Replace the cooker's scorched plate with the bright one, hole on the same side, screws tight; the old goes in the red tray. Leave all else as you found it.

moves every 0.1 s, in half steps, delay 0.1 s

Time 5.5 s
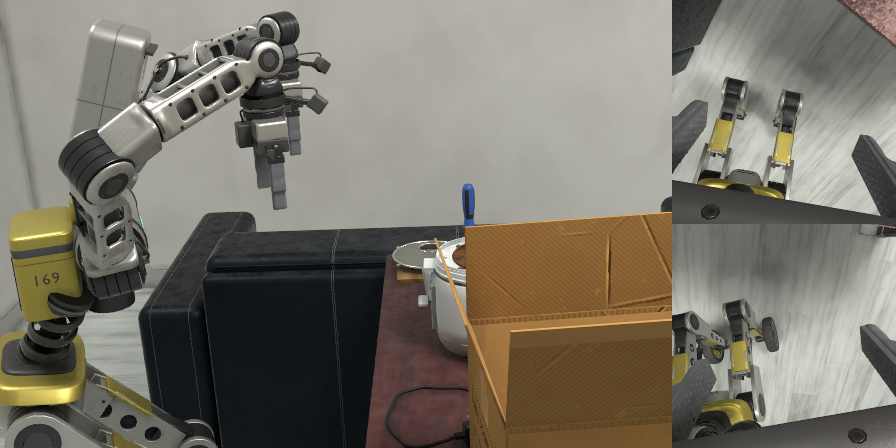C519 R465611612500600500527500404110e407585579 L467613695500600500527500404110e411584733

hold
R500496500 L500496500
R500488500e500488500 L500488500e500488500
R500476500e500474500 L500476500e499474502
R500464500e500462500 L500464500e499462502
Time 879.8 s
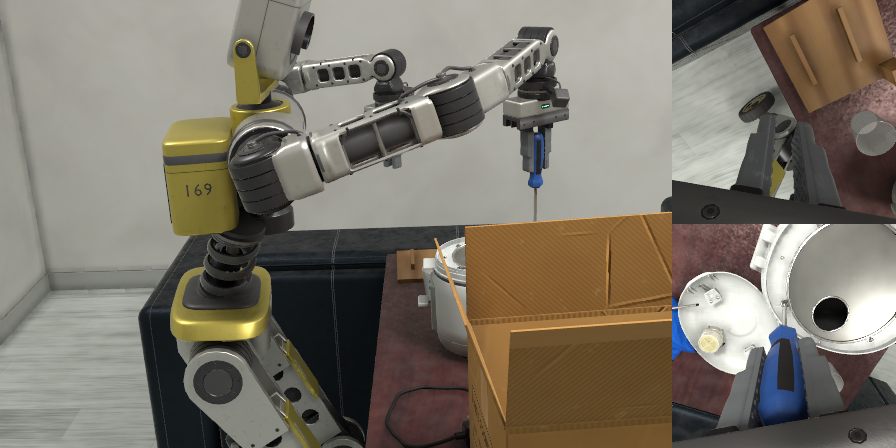C519 R579623665498600499414498450024e536579610 L518643754499600500572500431015e453599783

R492510498502556492500
R487510496504572487500
R490510497501588490500
R499510502501602498500e496490499
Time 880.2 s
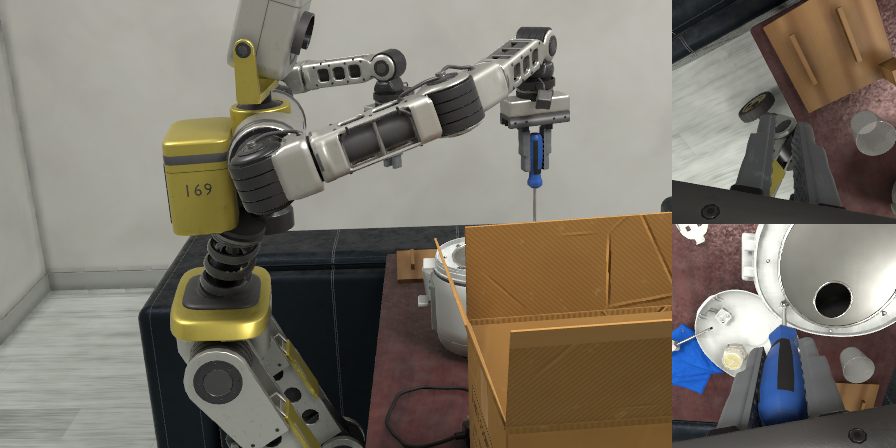C519 R577623665502600500401502485024e536578606 L518643754499600500572500431015e453599783

R503510503499608502500
R501510503500608500500
R501512503499608497500
R503512503500608500500
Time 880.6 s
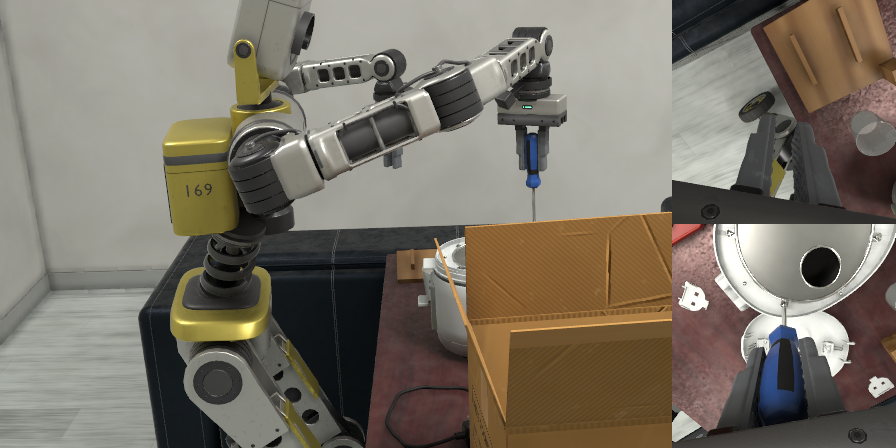C519 R577623665502600499418502557024e535575607 L518643754499600500572500431015e453599783

R503512503500610500500
R503512503498602499500
R504512501498564499500
R502510501500526500500
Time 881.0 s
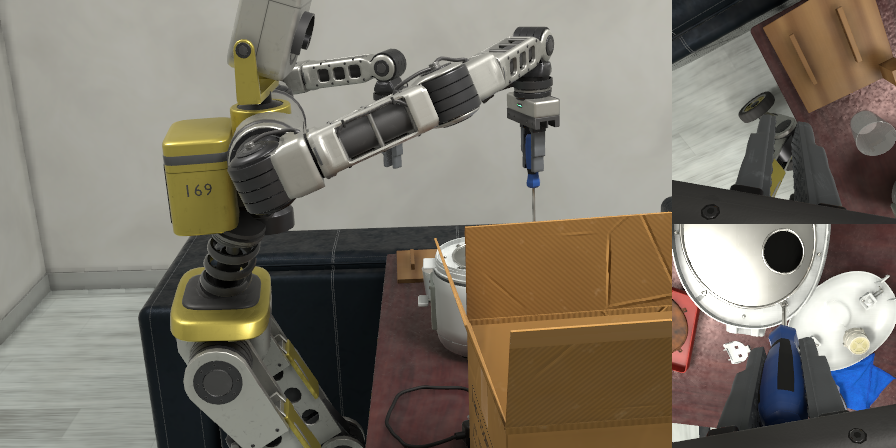C519 R577623666500600498480502598024e534574609 L518643754499600500572500431015e453599783

hold
hold
R504512501500546500500
R504512501500590500500
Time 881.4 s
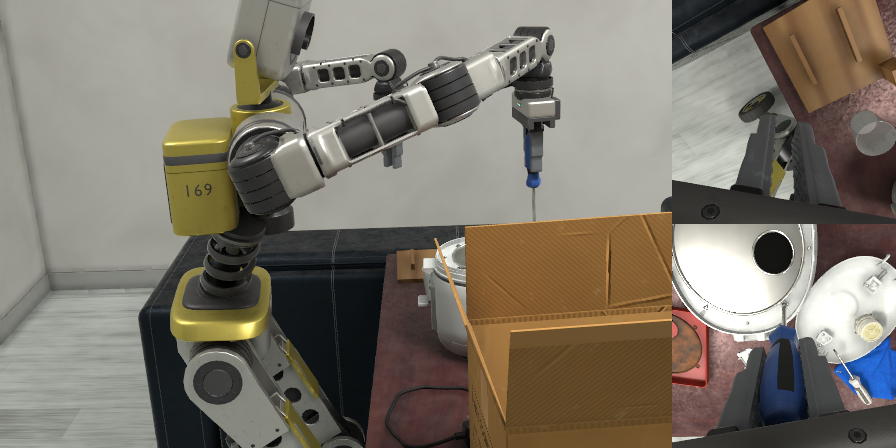C519 R577623666500600498494502600024e534574610 L518643754499600500572500431015e453599783

R504512499498606499500
R504512499498608499500
R504512499498608499500
R504512499498608499500
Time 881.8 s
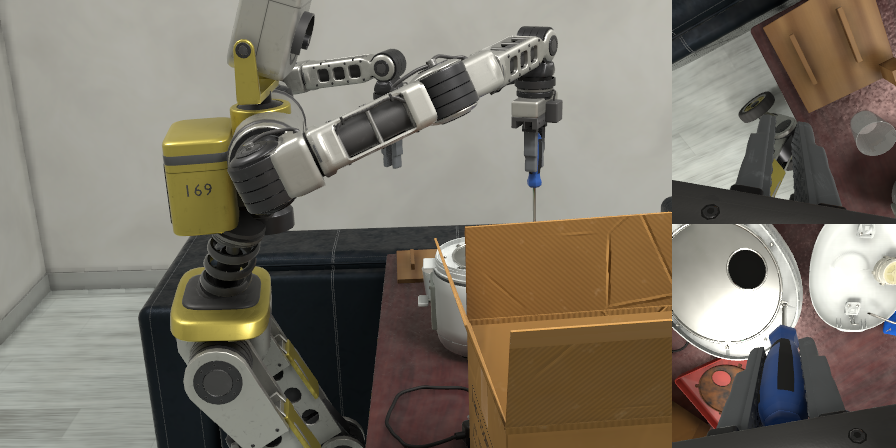C519 R578623666498600498557502582024e534574611 L518643754499600500572500431015e453599783

R505512497498608499500e496492501
R505512497500608500500e496490499
R503512497500596500500
R503512499498580499500
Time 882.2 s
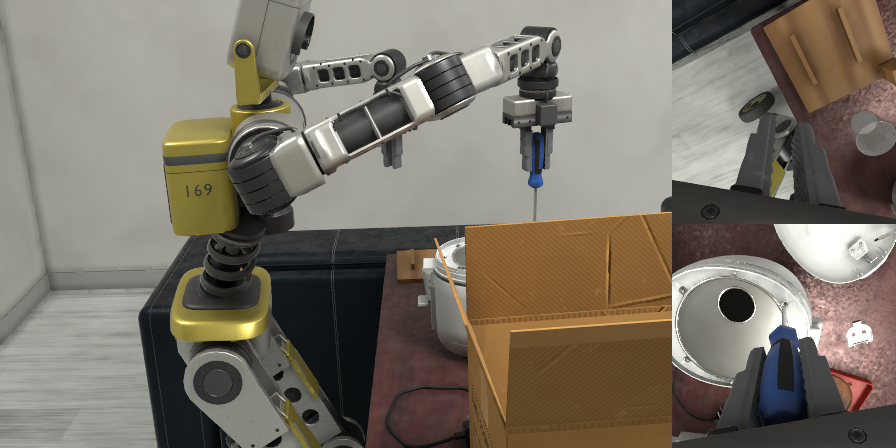C519 R578623665497600500598503517024e533572611 L518643754499600500572500431015e453599783

R503512499498548499500
hold
hold
hold
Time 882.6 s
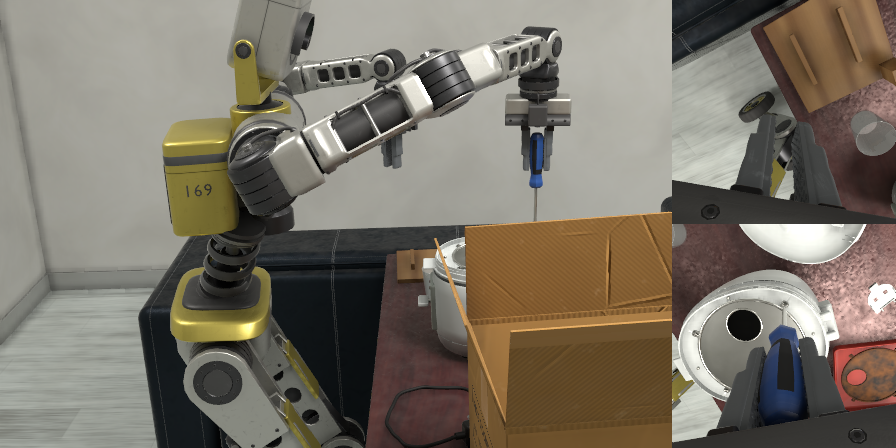C519 R578623665498600501598502481024e533571610 L518643754499600500572500431015e453599783

R502504501500492500500
R502498501500476500500
R500498500500450500500
R498498499503422499500
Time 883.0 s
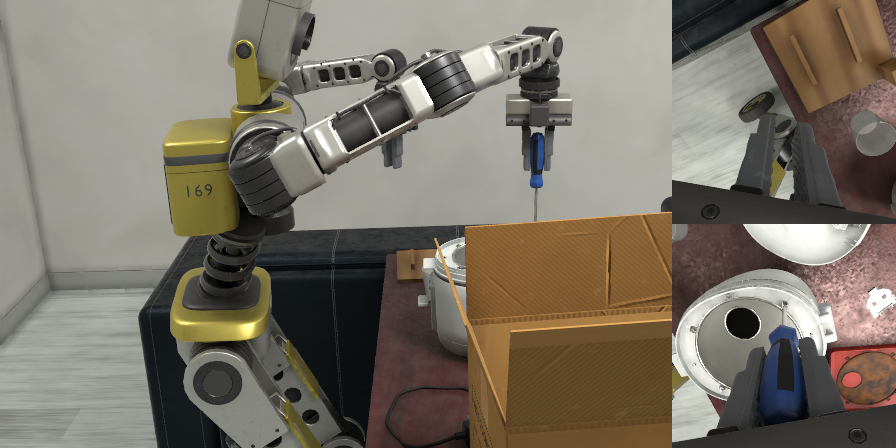C519 R579623665497600501599503489024e533571611 L518643754499600500572500431015e453599783

R499498497503404499500
R499498497503392499500
R499500497503388499500
R499500497503388499500
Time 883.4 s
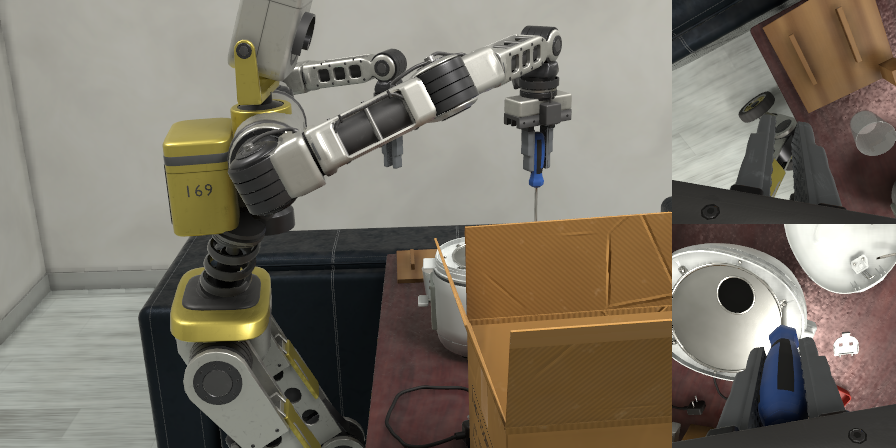C519 R578622665498600500584502554024e533572609 L518643754499600500572500431015e453599783

R499500497503386499500
R501500498503386499500
R501500498503386499500
R501500498503388499500
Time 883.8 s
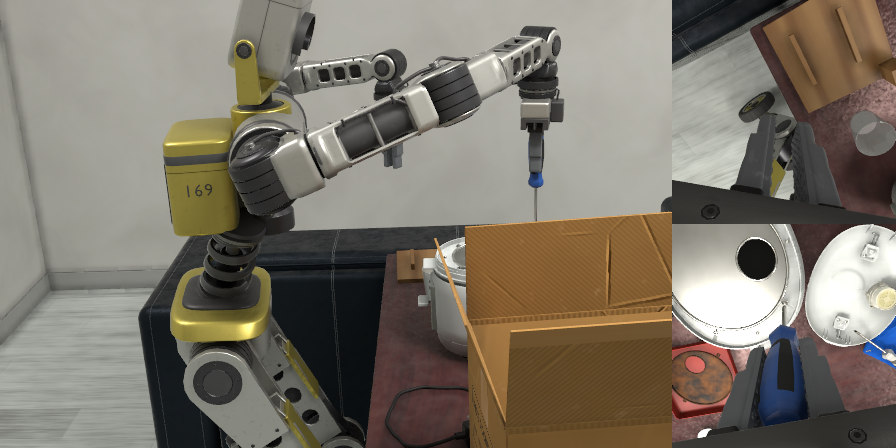C519 R578622664498600501516500599024e534574608 L518643754499600500572500431015e453599783

R499500497503388499500
R499500497503386499500
R501500498503386497500
R501500498503386497500
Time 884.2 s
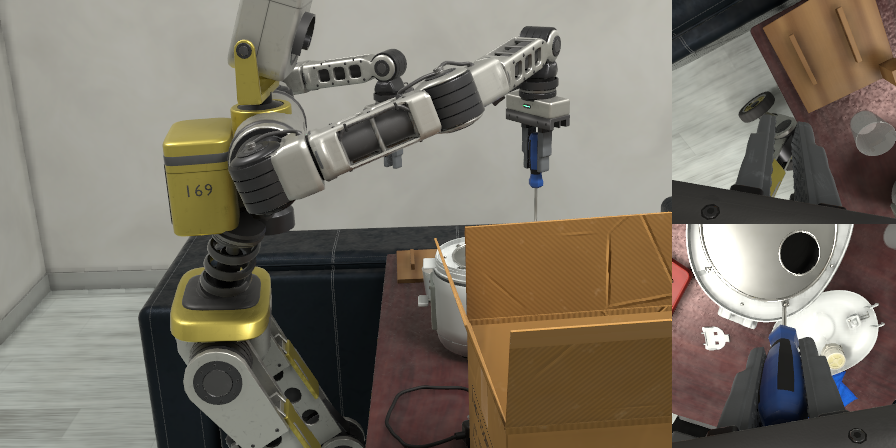C519 R578622664498600501437498578024e535576606 L518643754499600500572500431015e453599783

R501500498503386499500
R500500500503386499500
R502500501503386497500
R500500500501386496500
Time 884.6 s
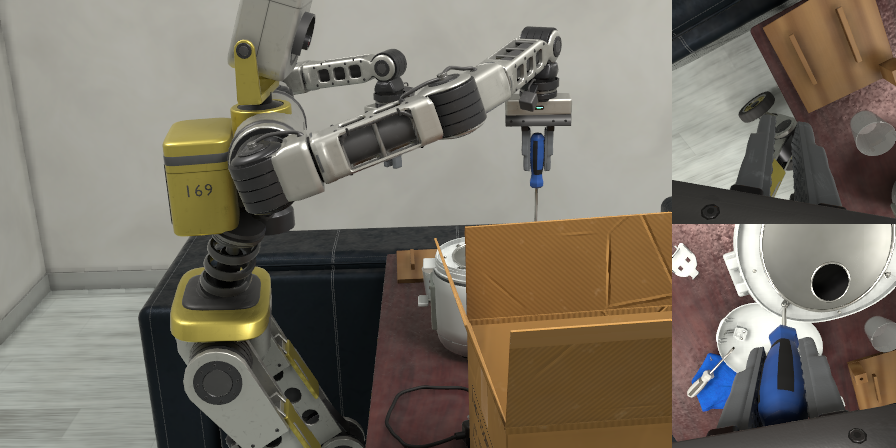C519 R578622664499600502400499504024e536578605 L518643754499600500572500431015e453599783

R500500500501388496500e501500498
R500500500501388496500
R500500500501386496500
R500500500501386496500
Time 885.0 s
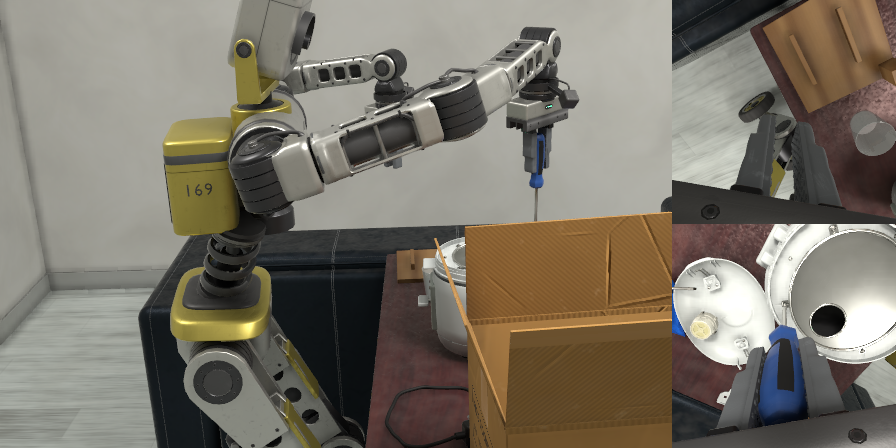C519 R578622664500600503438502422024e537580604 L518643754499600500572500431015e453599783

R499500502501386496500
R499500502501388498500
R499502502501400498500
R500502500501418498500
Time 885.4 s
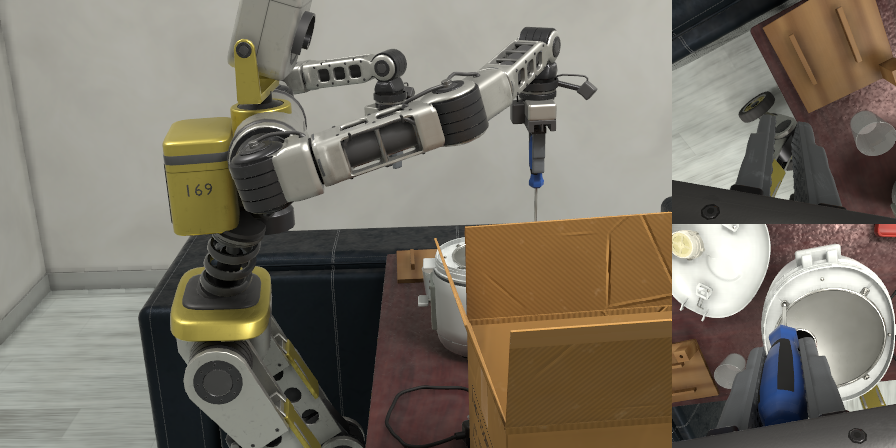C519 R578623664499600503516503401024e537581605 L518643754499600500572500431015e453599783

R500502500501452498500
R500504500
R500508500
R500510500500500500500
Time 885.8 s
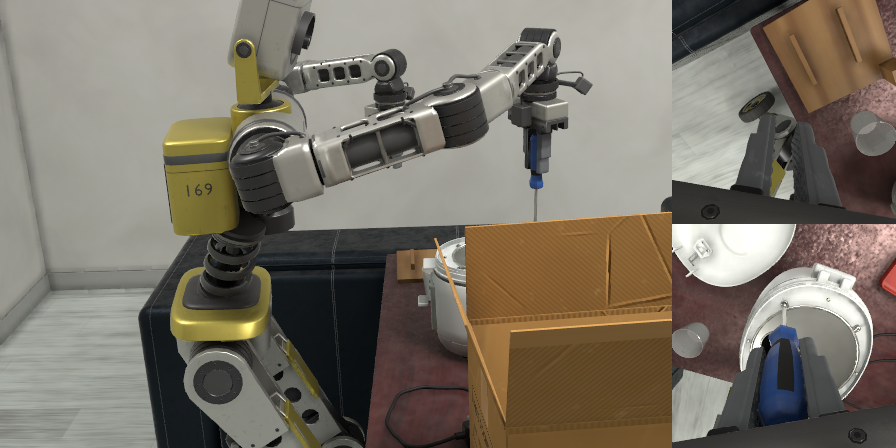C519 R578623664499600503544503410024e537582605 L518643754499600500572500431015e453599783

R500512500
hold
hold
R502512501499518502500
R501512503497532501500
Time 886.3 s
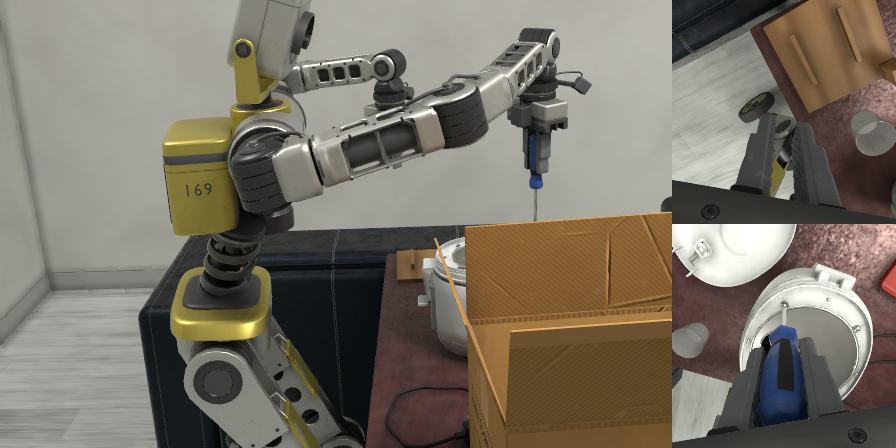C519 R578623664500600504545503411024e537582604 L518643754499600500572500431015e453599783

R500512508492526500500
R500512515486514498500
R500512513488526498500
R501512503496548499500
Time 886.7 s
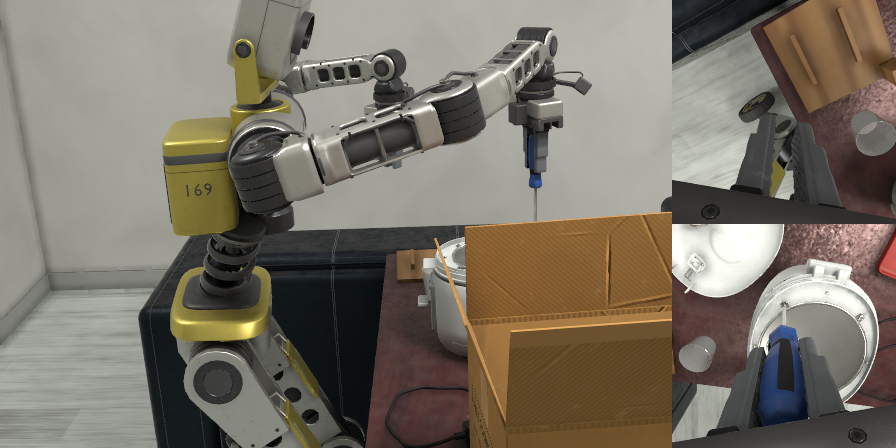C519 R578623666501600497528497404024e536580611 L518643754499600500572500431015e453599783

R501512490508564500500
R501512484515574500500
R500512487509590499500
R499512497500604500500
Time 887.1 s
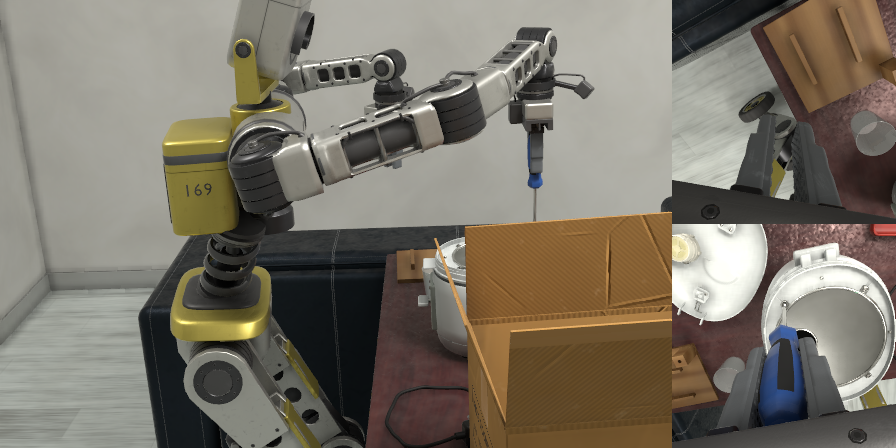C519 R578623664501600503479503402024e537581604 L518643754499600500572500431015e453599783

R499512502497610501500
R499512502497612501500e496490505
R499512502500612500500
R499512502500612500500
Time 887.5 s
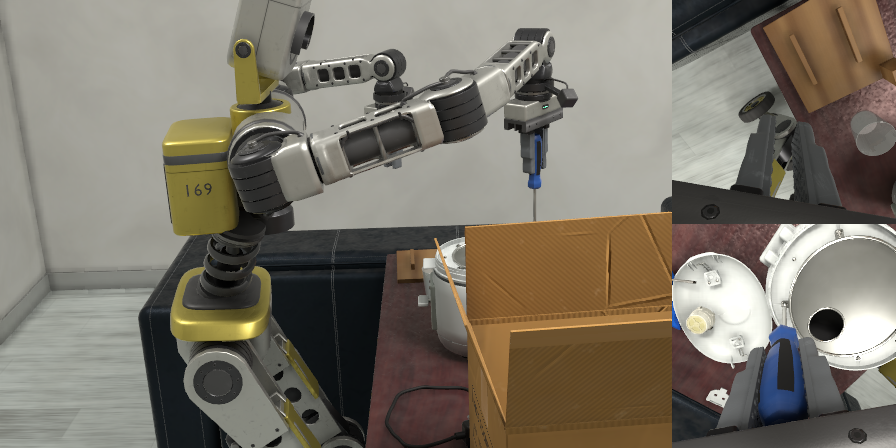C519 R577623664502600501422502438024e536579605 L518643754499600500572500431015e453599783

R499512502500612500500
R499512502500612500500
R501512503498612499500
R501512503498612499500
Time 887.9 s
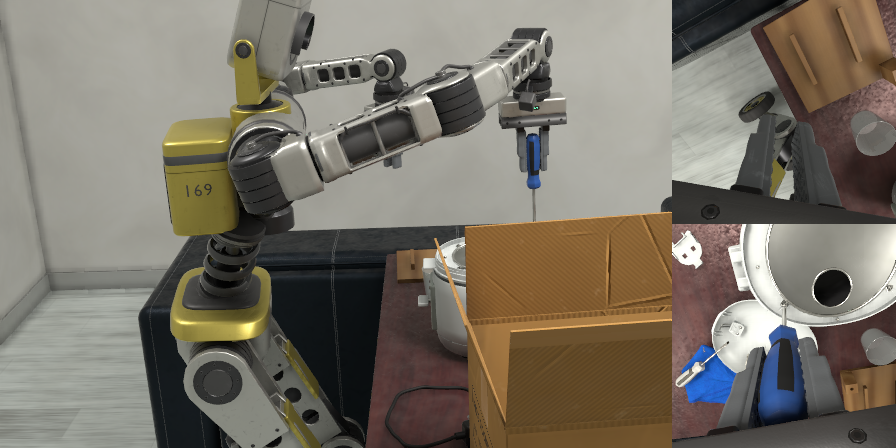C519 R577623665502600500403502523024e536577606 L518643754499600500572500431015e453599783

R503512503498612499500
R503512503498612499500
R504512501498614499500
R504512501499614497500
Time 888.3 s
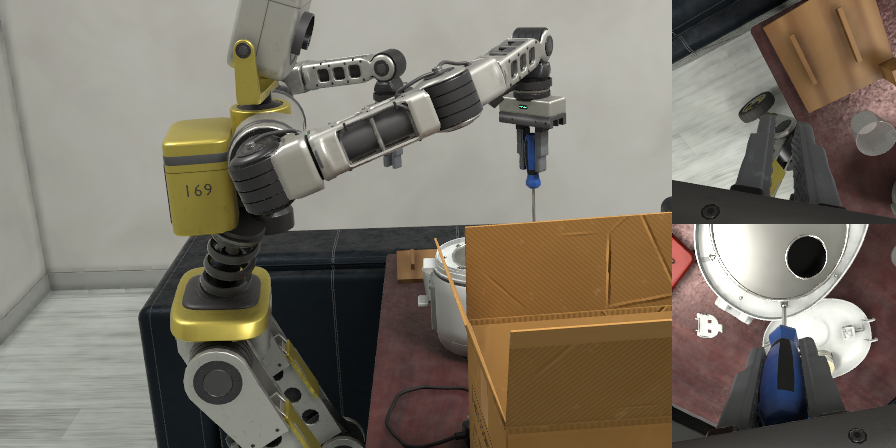C519 R577623665501600498441502581024e535576608 L518643754499600500572500431015e453599783

R504512501499612497500
R504512499498612499500
R506512500498612499500
R504512499498612499500e496492505
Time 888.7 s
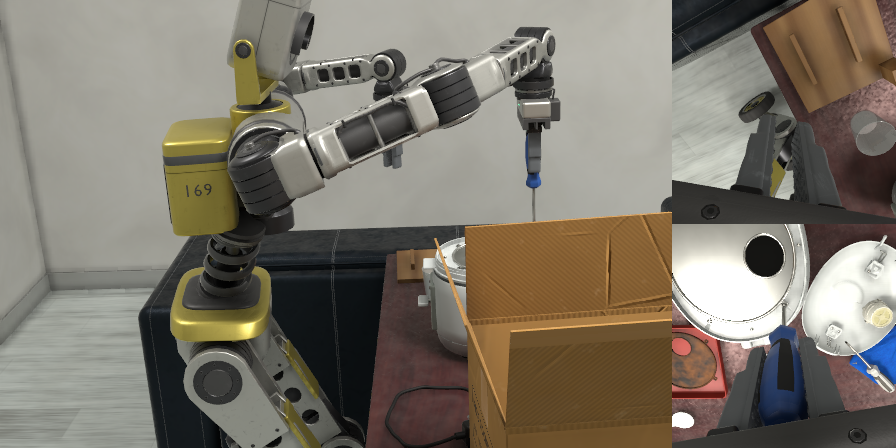C519 R577623666499600498528502596024e534575610 L518643754499600500572500431015e453599783

R505512497498612499500
R505512497498612499500
R505512497498612499500
R503512497498610499500
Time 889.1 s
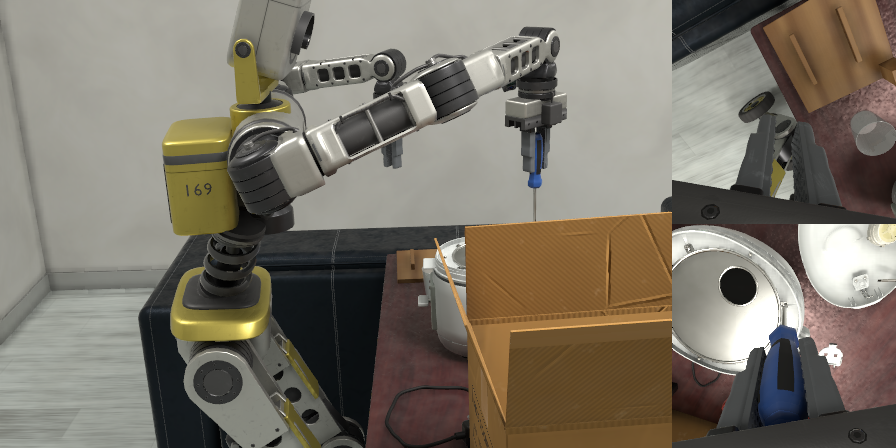C519 R578623666498600499584502555024e534573610 L518643754499600500572500431015e453599783

R503512497498598499500
R503512497497580501500
R503512499497548501500
R501512498498520499500
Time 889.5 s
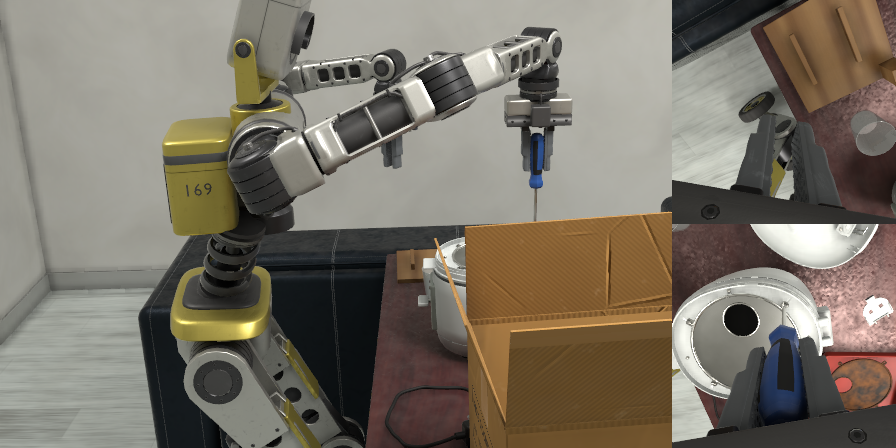C519 R578623665497600501599503484024e533572610 L518643754499600500572500431015e453599783

hold
hold
R503506499497492501500
R503500499499476502500
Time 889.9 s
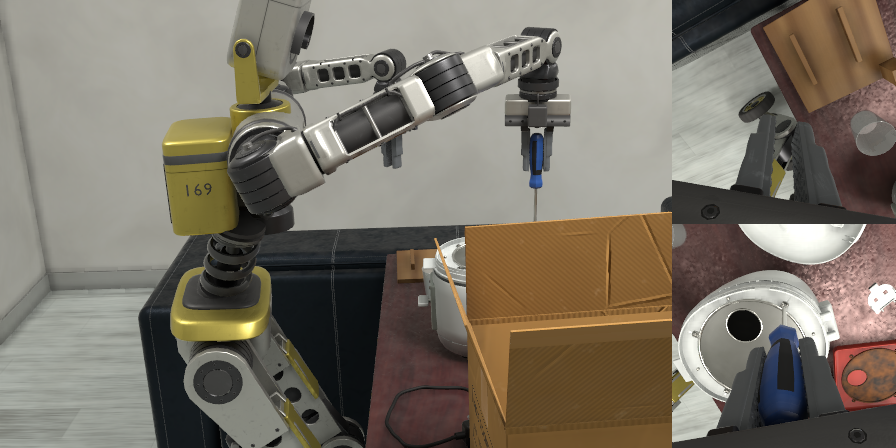C519 R578623665498600501598502481024e533571610 L518643754499600500572500431015e453599783

R501498498500450500500
R498498499501424498500
R498498499503404499500
R498500499504392499500
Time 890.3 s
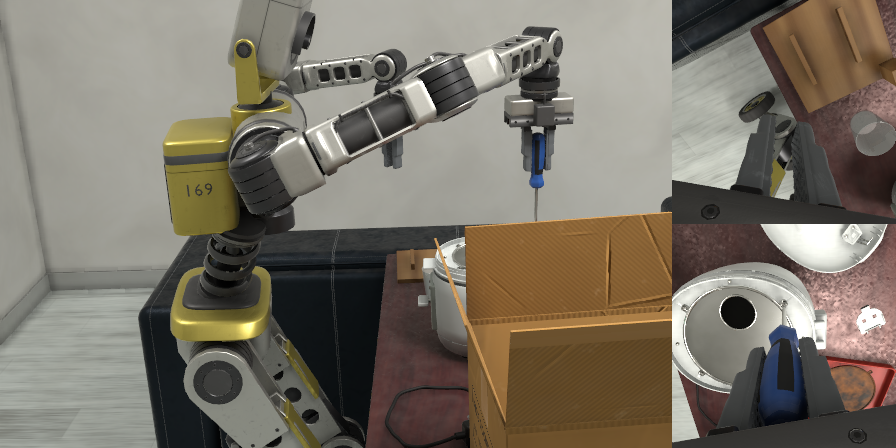C519 R578623665498600500599502516024e533572610 L518643754499600500572500431015e453599783

R499500497504388499500
R499500497503386499500
R499500497503386499500
R501500498503386499500
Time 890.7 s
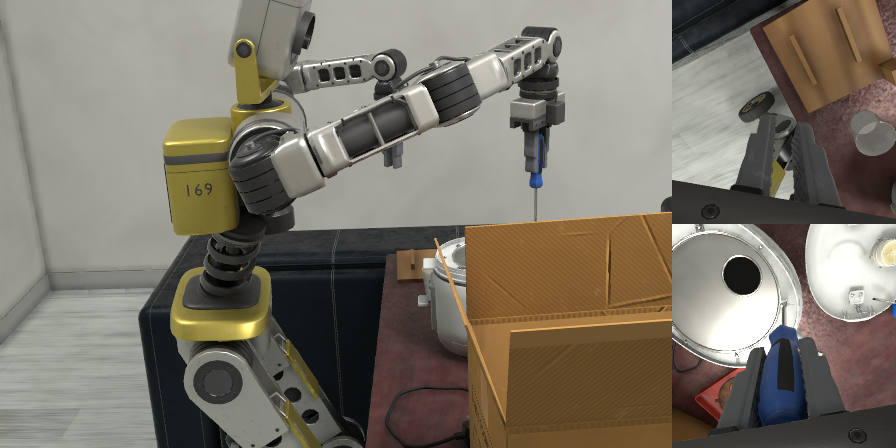C519 R578623665498600501555501583024e534574608 L518643754499600500572500431015e453599783

R501500498503386499500
R501500498503388499500
R501500498503388497500
R501500498505386497500
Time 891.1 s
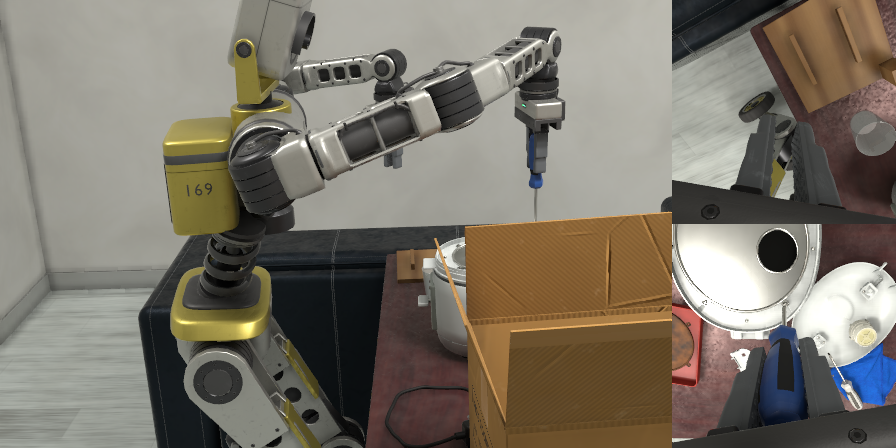C519 R578623664498600501475499597024e535576607 L518643754499600500572500431015e453599783

R501500498503386499500
R500500500503386499500
R500500500503386497500
R501500498503386497500
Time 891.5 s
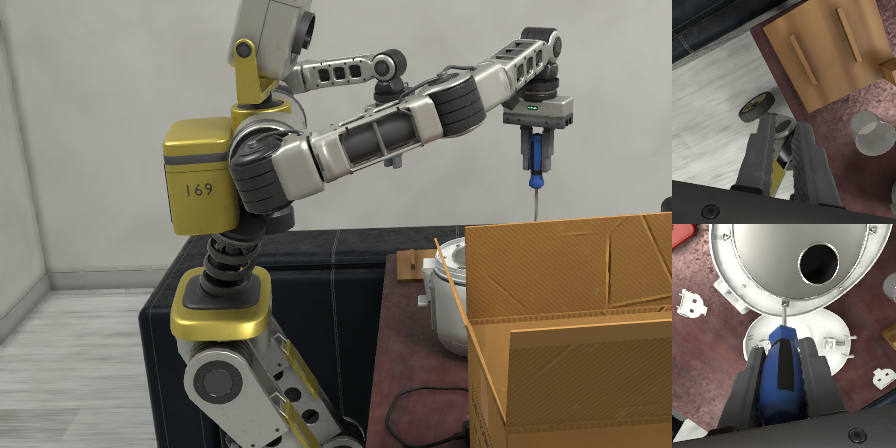C519 R578623664499600502411498545024e536578606 L518643754499600500572500431015e453599783

R501500498501388496500
R500500500501388496500
R500500500501386496500
R500500500501386496500
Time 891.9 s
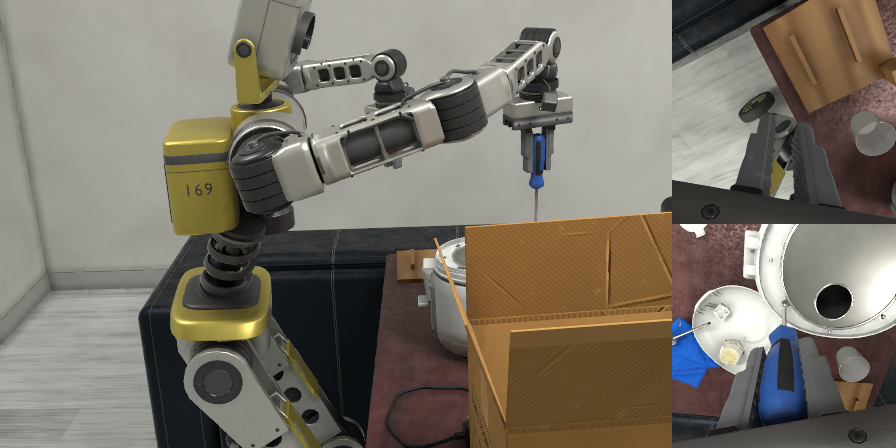C519 R578623664499600503407500463024e537580605 L518643754499600500572500431015e453599783

R500500500501386498500
R500500500501386498500
R499500502501386496500
R499500502501390496500
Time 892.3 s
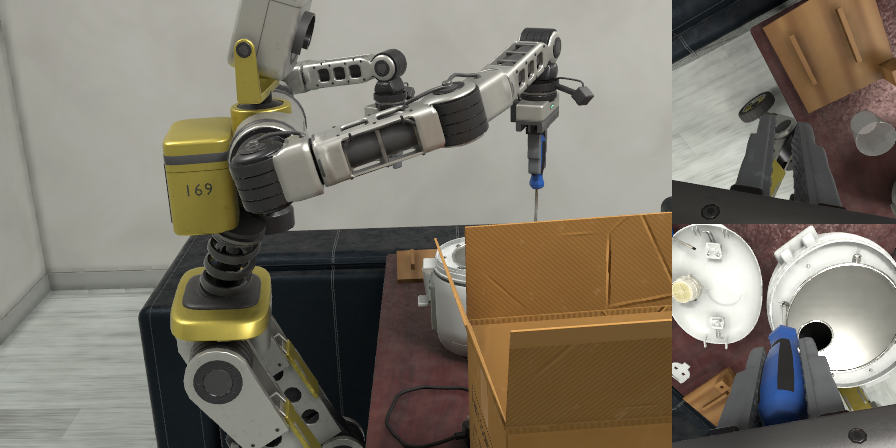C519 R578623664499600503466502406024e537581605 L518643754499600500572500431015e453599783

R499500502501400496500
R499502502501418498500
R500504500501452498500
R500506500500482500500
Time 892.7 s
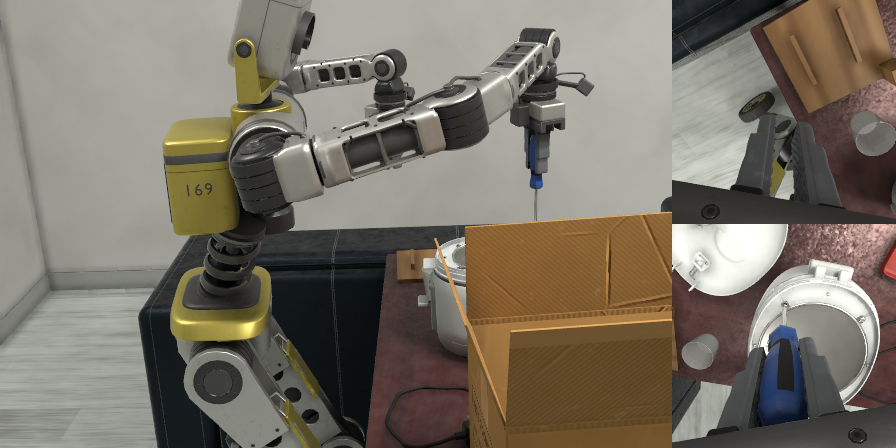C519 R578623664499600503537503407024e537582605 L518643754499600500572500431015e453599783

R500508500
R500512500
hold
hold
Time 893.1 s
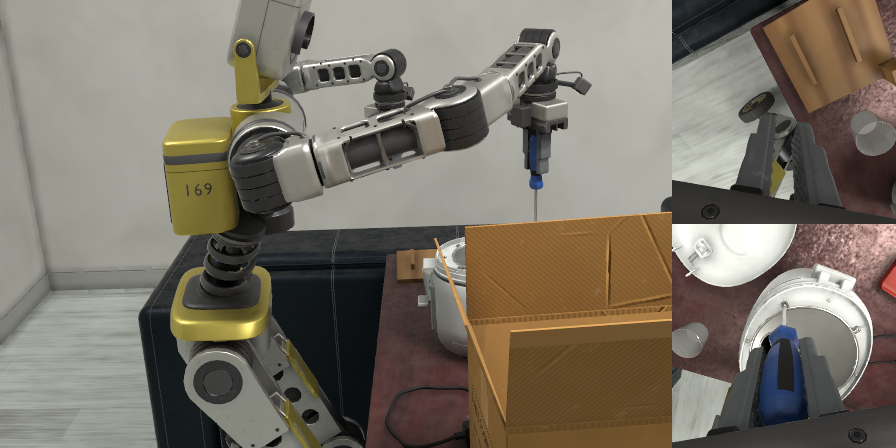C519 R578623664500600503545503411024e537583605 L518643754499600500572500431015e453599783

R502512501499518502500
R501512503497534501500e498494506
R499514510492526500500
R499514516485514500500
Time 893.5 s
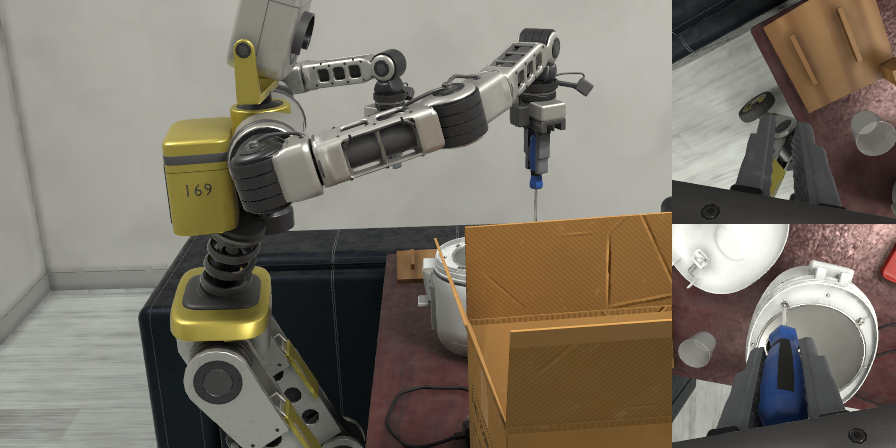C519 R578623664500600502532502405024e537582605 L518643754499600500572500431015e453599783

R500512513488526498500
R501512503498548499500
R501512490509564499500
R501512484513576500500
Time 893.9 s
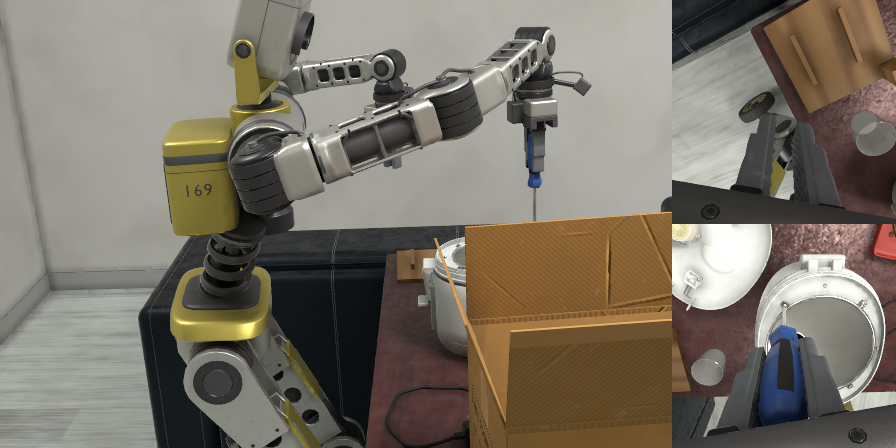C519 R578623666500600497508497400024e536580611 L518643754499600500572500431015e453599783

R500512487509590499500
R499514497502604501500
R497514501497610501500
R497514501497610501500
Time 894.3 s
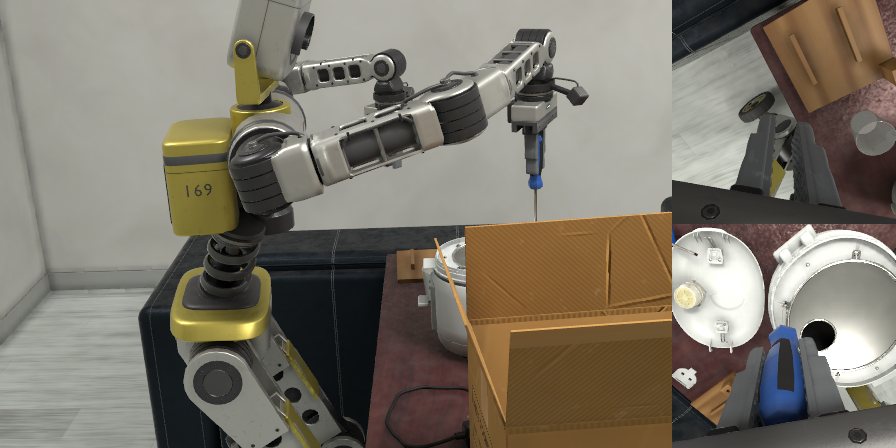C519 R578623664502600502443503418024e537580604 L518643754499600500572500431015e453599783

R497514501499610502500
R497514501500612500500
R499514504500612500500
R499514504499610502500
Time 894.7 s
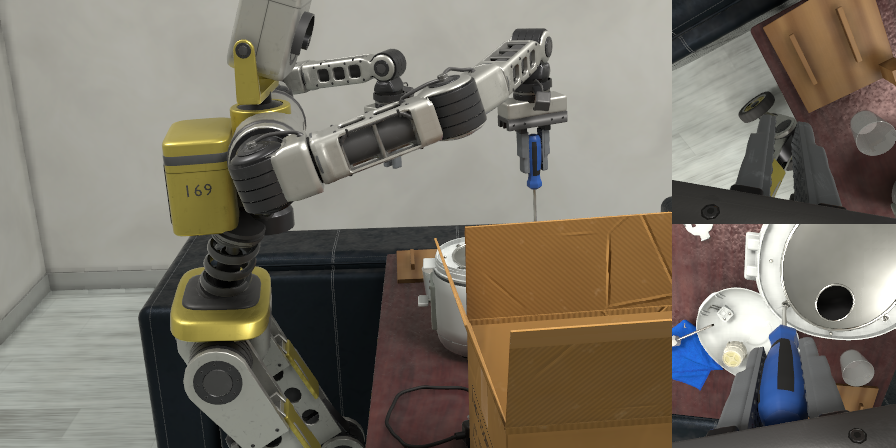C519 R577623664503600500400503494024e536578605 L518643754499600500572500431015e453599783

R499514504499610502500
R499514504500612500500
R501514503500612500500
R503514503500612500500
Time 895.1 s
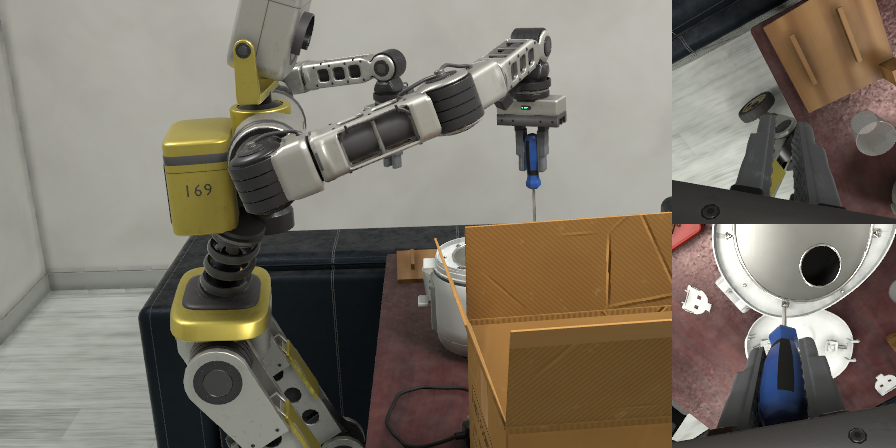C519 R577623665502600498420503560024e536577607 L518643754499600500572500431015e453599783

R503514503500612500500
R503514503500612500500
R503514503500610500500
R504514501500610500500e496494505
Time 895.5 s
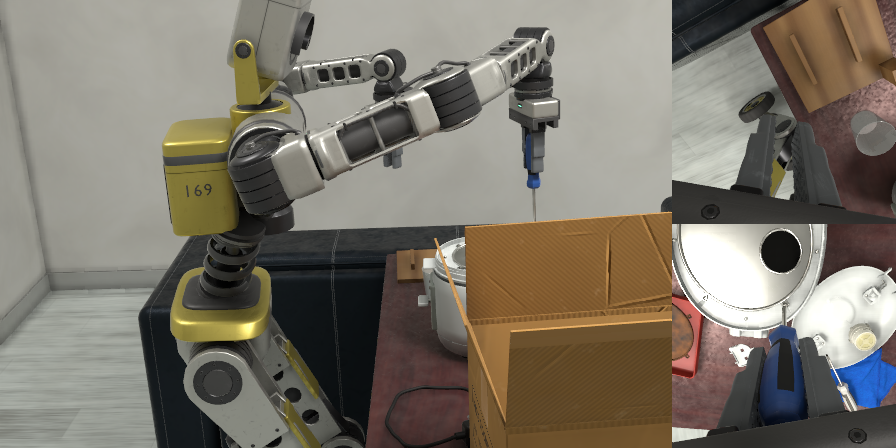C519 R577623665500600497489503599024e535576609 L518643754499600500572500431015e453599783

R504514501500612500500
R506514502500612500500
R506514502498612499500
R504514499498612499500
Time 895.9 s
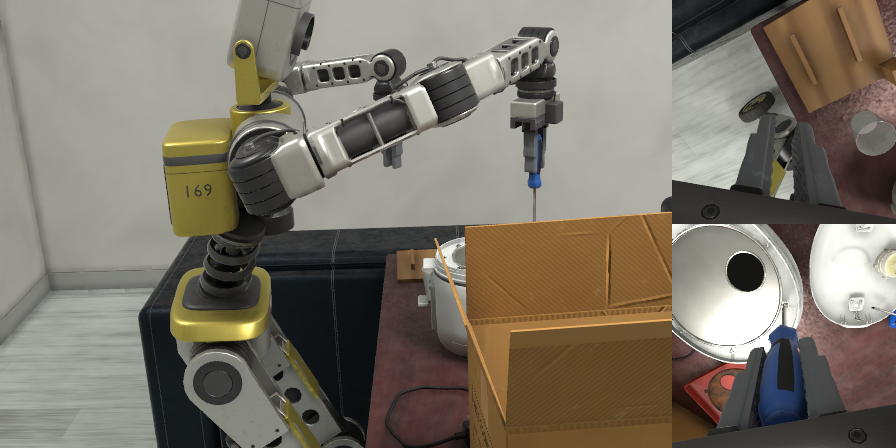C519 R578623666498600498563503577024e534575611 L518643754499600500572500431015e453599783

R505514497499612497500
R505514497499610497500
R505516497498598499500
R505516497498580499500
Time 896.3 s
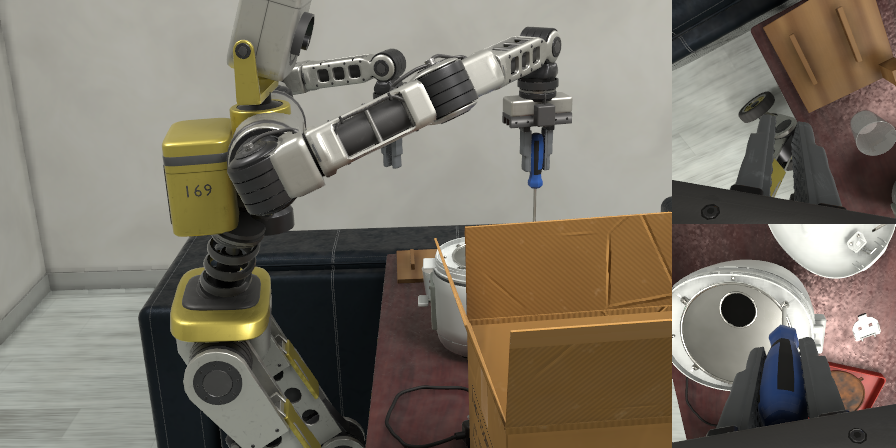C519 R578623666497600500600503509024e534573611 L518643754499600500572500431015e453599783

R503516497498548499500
hold
hold
hold
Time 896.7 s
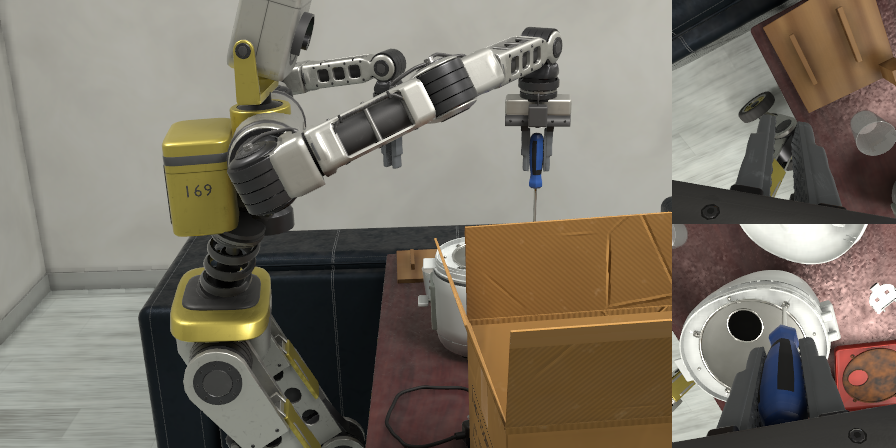C519 R578623665497600501598503481024e533573610 L518643754499600500572500431015e453599783

R503506499498490499500
R503500499498476499500
R501498498500450500500
R498498499503424499500
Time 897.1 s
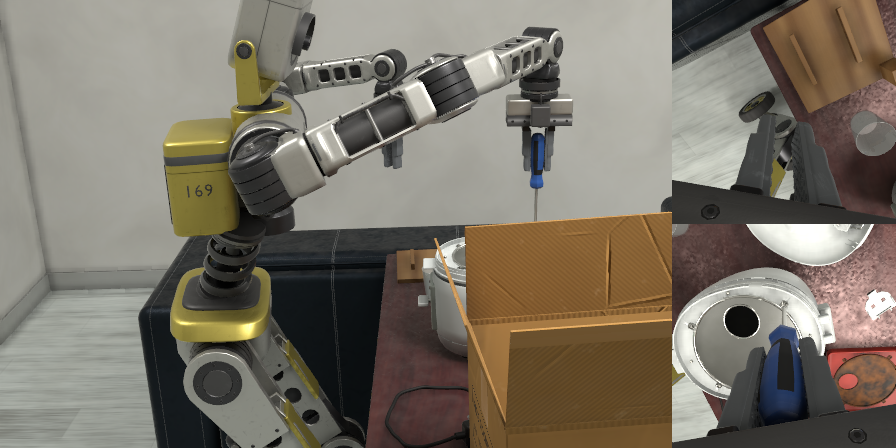C519 R578623665497600500600503501024e534573610 L518643754499600500572500431015e453599783

R498500499503404499500
R501500498503392499500
R501500498503388499500
R499500497504386499500
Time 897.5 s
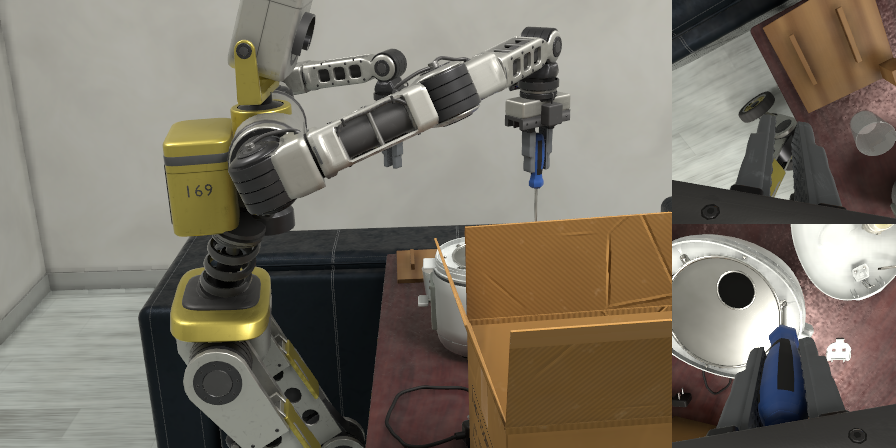C519 R578623665498600500578502562024e534574609 L518643754499600500572500431015e453599783

R499500497504386499500
R499500497503388499500
R499500497503388499500
R501500498503386499500
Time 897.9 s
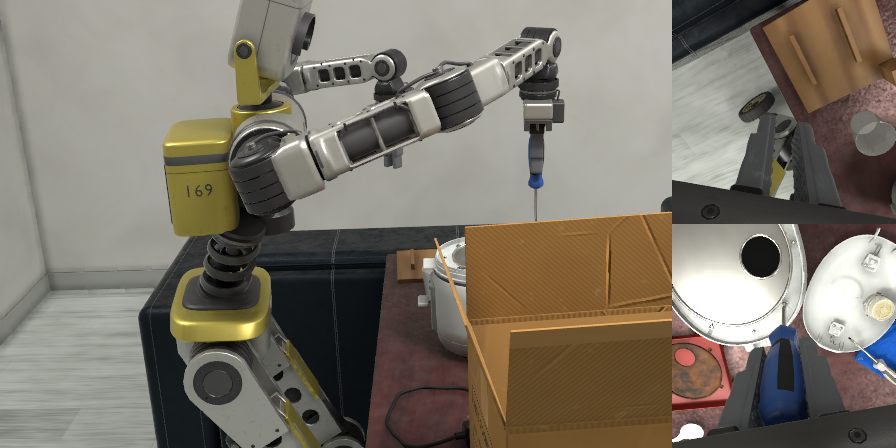C519 R578623664498600501496499600024e535577607 L518643754499600500572500431015e453599783

R501500498503386497500
R501500498503386497500
R501500498503386499500
R501500498503386499500
